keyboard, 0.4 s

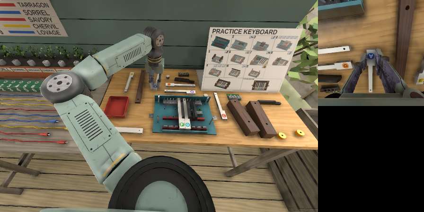R -20 471 524, 0 100 0, -99 0 16, 22. Base. Camera 496, 0 78 62, 100 0 0

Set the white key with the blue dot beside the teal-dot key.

> d6 r25 s9 x22
